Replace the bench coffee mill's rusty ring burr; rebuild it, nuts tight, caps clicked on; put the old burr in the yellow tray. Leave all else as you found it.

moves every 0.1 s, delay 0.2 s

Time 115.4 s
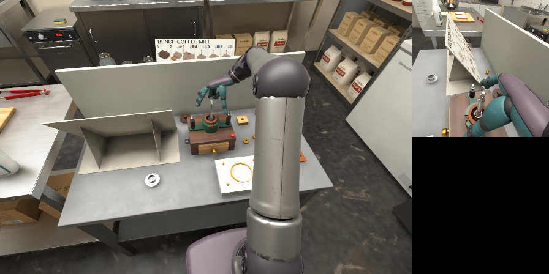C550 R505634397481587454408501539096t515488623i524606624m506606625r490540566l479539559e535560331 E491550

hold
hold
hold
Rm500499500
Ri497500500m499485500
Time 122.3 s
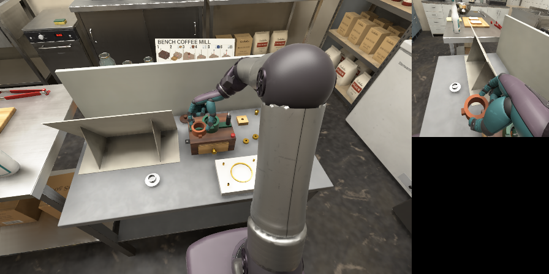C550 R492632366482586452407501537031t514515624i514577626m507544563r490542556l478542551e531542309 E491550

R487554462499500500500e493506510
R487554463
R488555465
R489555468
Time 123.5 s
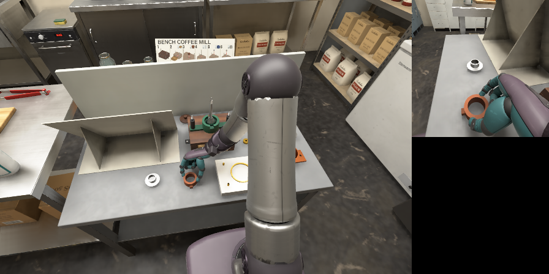C550 R484675344482585451407502537031t514515624i514577625m507544563r490542556l478542551e529554325 E491550

R500500499t501518497i502483497r500501500
R500500499500499500500t501506499i501494499
Rt500499500i500501500r500499500
R501498499t500497500i500503500r500499500
R501488499t500496500i500505500
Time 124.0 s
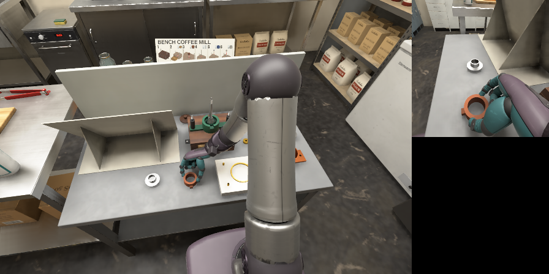C550 R484675344482585451407502536033t514513624i515578625m507544563r490542556l478542551e529554325 E491550

R503475500500502500500t500484500i500517500m500499505r500499504l500499504
R513461505501505500500t501475498i501527498m500500506l500499503e501477471
R525454511501508499500t501479498i501522498m500500506r500499507l501498506
R538455517501511499500m500500506l500500503
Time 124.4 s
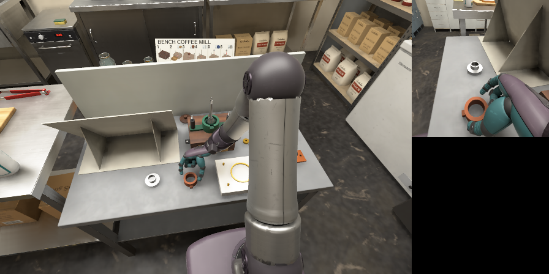C550 R485669345482585451408502538055t514499625i514595626m507544567r490541559l478541553e529549320 E491550

R548461521501513499500m500499505r500500504l500500503
R554468524501515499500r500500502l500500502
R557473526501515499500r500500502
R559480527501516499500m500500501r500500502
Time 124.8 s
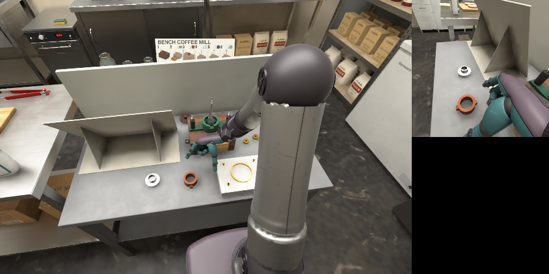C550 R499655352476586456414502551072t515487623i515606623m507543573r490540564l478540557e533542309 E491550

R561486528501516499500l501500501
R561492528501516499500
R561496528501515499500
R562498528501515499500l500499501
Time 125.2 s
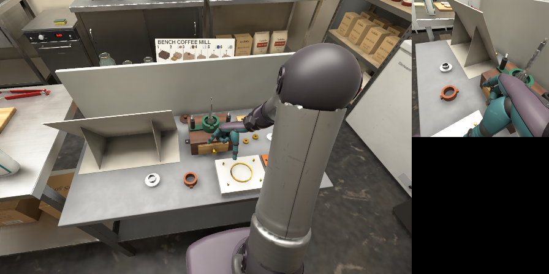C550 R519649362469587462425502566072t515487623i515606623m507543574r490540566l479540559e539542308 E491550

R562499528501515498500e516511515
R562499527501516498500e516512515
R561500527501516498500
R561500527501515499500
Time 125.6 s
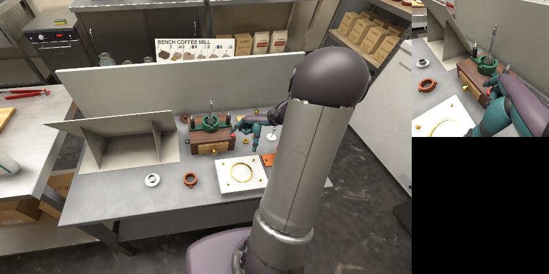C550 R540649372464588469438503579072t515487623i515606624m507543574r490540566l479539560e545545313 E491550

R561500528502515499500
R561501528502516499500
R561503528502516498500
R559509527501516498500
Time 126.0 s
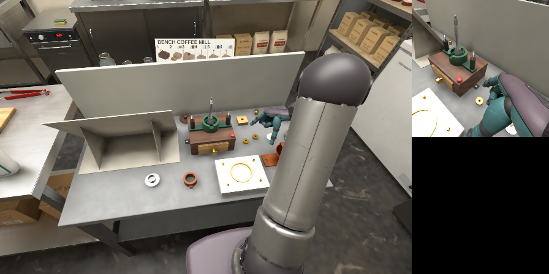C550 R560649383460589477454502589072t515487623i515606624m507543574r490540566l478539560e552551318 E491550

R557517526501516498500e524527519
R555526525502516499500e524530520
R552533523502516499500
R548538522502516499500
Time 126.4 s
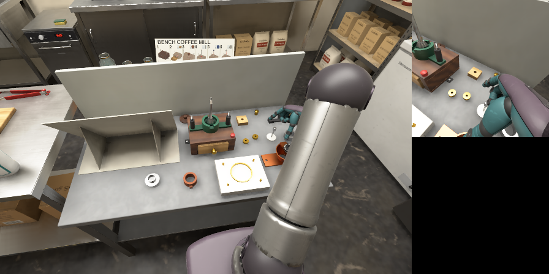C550 R580654392458590486471502596072t515487623i515606624m507543574r490540566l478539560e561559324 E491550

R544540520502516498500
R536534516501513498500
R527526512501510498500
R516515507501506499500
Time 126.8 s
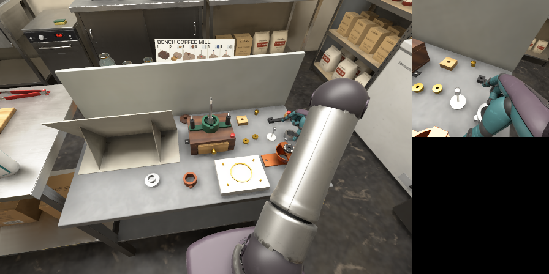C550 R595667400457590494488501599072t515487623i515606624m507543574r490540566l478539560e569571329 E491550

hold
hold
hold
hold
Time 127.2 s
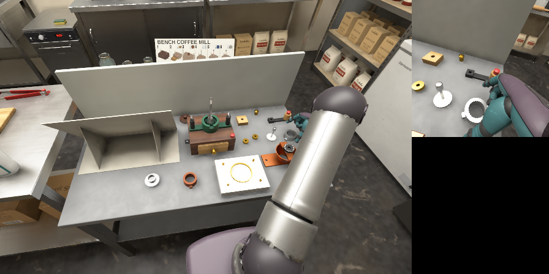C550 R600671402458591497494500600072t515487623i515606624m507543574r490540566l478539560e572574330 E491550

hold
hold
R498499499
hold
R498499499
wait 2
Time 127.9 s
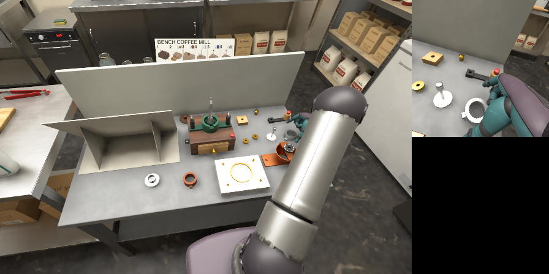C550 R599671402458591497494500600072t515487623i515606624m507543574r490540566l478539560e571574330 E491550

Rm500500501
Ri502500500m499501511
Ri505500500m498514534
Ri507500501m499537547
Ri506500500m501558538
Rm501544518
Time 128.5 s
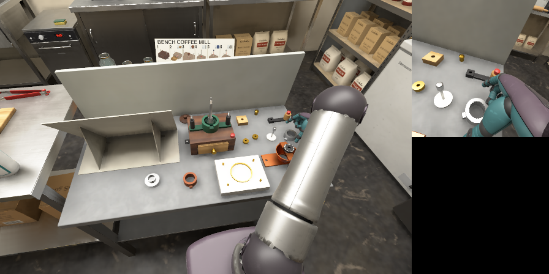C550 R599671402458591497494500600074t515487623i519606624m505548597r490540566l478539560e571574330 E491550

Ri502500500m501530503
Rm500512499
hold
hold
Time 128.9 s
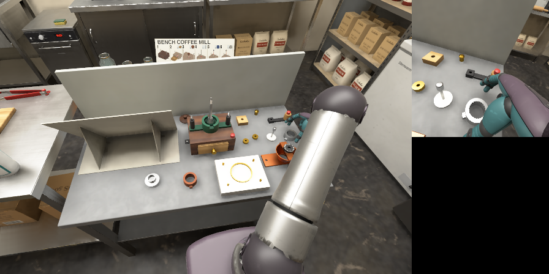C550 R599671402458591497494500600096t515487623i523606624m506599626r490540566l478539560e571574330 E491550

Rt500501500
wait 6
Rt500502501i500498501m500498500
R500503498t500511502i500490502m500494501
R501507497i500491501m500494500
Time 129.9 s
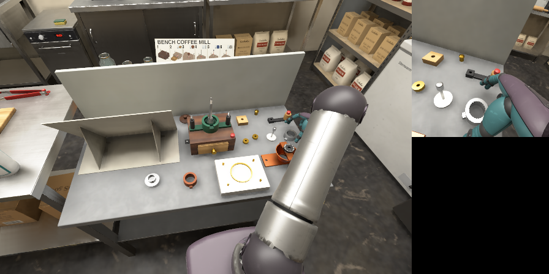C550 R599671402458591497494500600096t515488623i524606624m506606625r490540566l478539560e571574330 E491550

R502511497t500508501m500495500
R501511498t500504500i500497500m500495500
R500508499t500503500i500495500m500495500
Rt500504500m500495500
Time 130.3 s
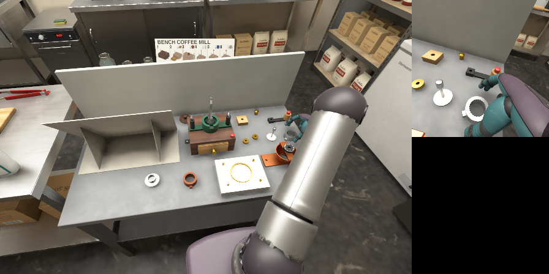C550 R600674402458591497494500600084t515499625i524597625m506599625r490540566l478539560e573576331 E491550

Rt500504500i500496500m500495500
Rt500504500i500495500m501495500
Rt500504500i500495500m501495500
Rt500504500m500495500
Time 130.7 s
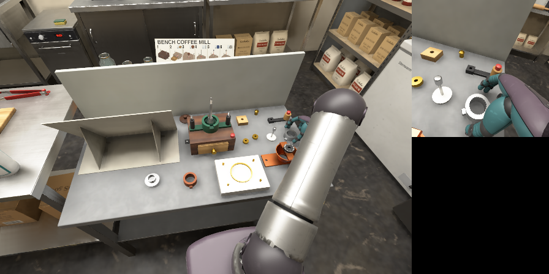C550 R600676402458591497494500600075t515502625i524592625m506594625r490540566l478539560e573576331 E491550

Rt500504500i500495500m500495500
Rt500504500i500495500m500495500
Rt500504500i500495500m500495500
Rt500504500i500495500m500495500
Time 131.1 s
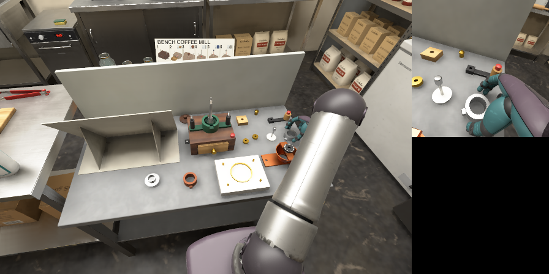C550 R600676402458591497494500600064t515507625i524585625m506587625r490540566l478539560e573576331 E491550

Rt500504500i500495500m500495500
Rt500504500i500495500m500495500
Rt500504500i500495500m500495500
Rt500504500i500499500m500495500
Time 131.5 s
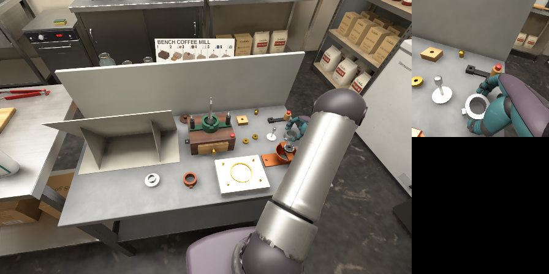C550 R600676402458591497494500600053t515512625i524579625m506581625r490540566l478539560e573576331 E491550

Rt500499500m500495500
Rt500506499i499497499m500498499
Rt501517498i499491499m500493498r500500497l501501498
Rt502528494i499486497m500489496
R500499499t502529493i499486497m499487496r500500497l501500497
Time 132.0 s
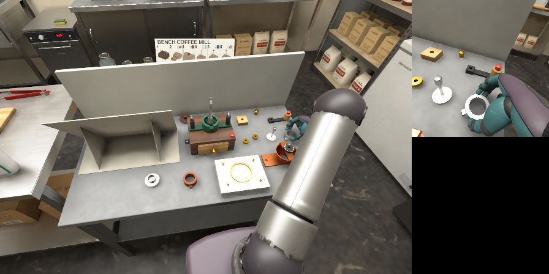C550 R600676402458591497494500600048t515514624i524577625m506577625r490540566l479539559e573576331 E491550

Rt502530493i499484497m499485496r500500497l501500497
Rr500500497
Rr500500497l500500498
Rr500500497l500500498
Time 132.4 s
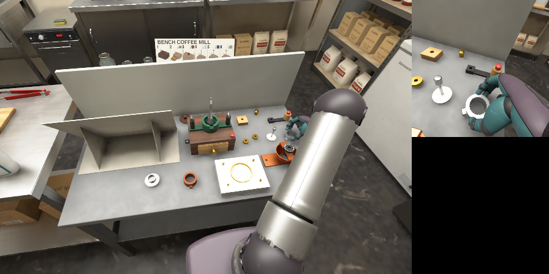C550 R600676402458591497494500600045t515516624i524576625m506577625r490540562l479540556e573576331 E491550

hold
Rr500501497l500501498
hold
R499492499
R499480499r500501498l500501498
R494463499500498500500
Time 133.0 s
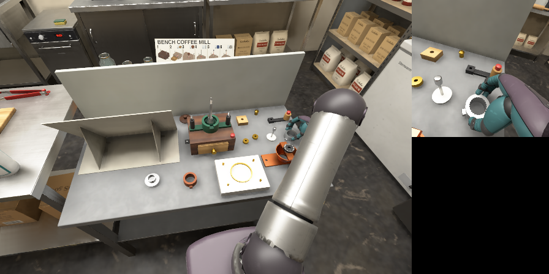C550 R600675401458591497494500600045t515516624i525575625m506577625r490541558l479540553e573576331 E491550

R485449499500494500500i498491498m501483495r500501499e482474492
R474441499500489500500e476471491
R465439499500486500500r499502500
R459442499500484500500
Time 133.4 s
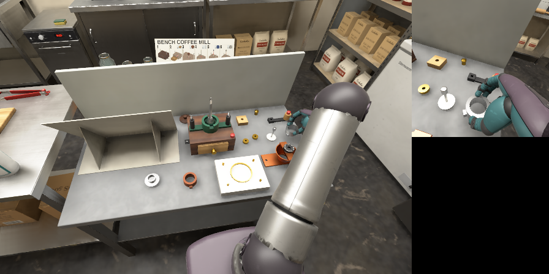C550 R596661401458591495488500599042t515517624i524571625m506578626r490542556l478541551e568568328 E491550

R456443498500482500500
R452447498499482500500
R449450499499482500500
R444455499499482501500
